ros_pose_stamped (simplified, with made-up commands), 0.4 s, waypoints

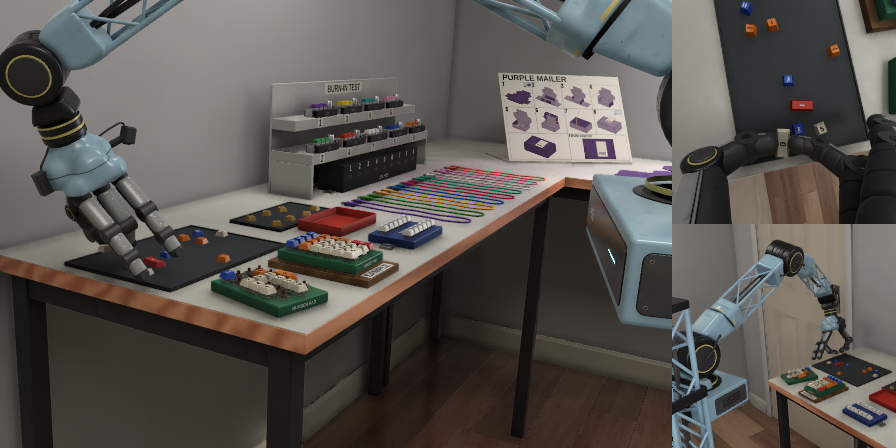R 835 -59 33, -20 -32 -93, -87 49 1, 11, tips 0 -19 157, 30 111 167, 0 15 160, -30 112 167. Camera 286 900 340, 21 -95 -24, -97 -23 4
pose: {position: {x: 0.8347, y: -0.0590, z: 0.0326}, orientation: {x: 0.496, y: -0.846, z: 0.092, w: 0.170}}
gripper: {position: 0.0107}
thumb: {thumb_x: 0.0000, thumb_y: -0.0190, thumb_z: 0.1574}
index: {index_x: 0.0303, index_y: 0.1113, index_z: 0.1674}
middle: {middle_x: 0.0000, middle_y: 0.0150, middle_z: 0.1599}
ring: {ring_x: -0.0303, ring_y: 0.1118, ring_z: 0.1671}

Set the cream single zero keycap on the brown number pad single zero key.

pose: {position: {x: 0.7436, y: -0.0341, z: 0.0396}, orientation: {x: 0.492, y: -0.849, z: 0.087, w: 0.172}}
gripper: {position: 0.0000}
thumb: {thumb_x: 0.0000, thumb_y: -0.0177, thumb_z: 0.1568}
index: {index_x: 0.0303, index_y: 0.1110, index_z: 0.1676}
middle: {middle_x: 0.0000, middle_y: 0.0123, middle_z: 0.1588}
ring: {ring_x: -0.0303, ring_y: 0.1117, ring_z: 0.1670}
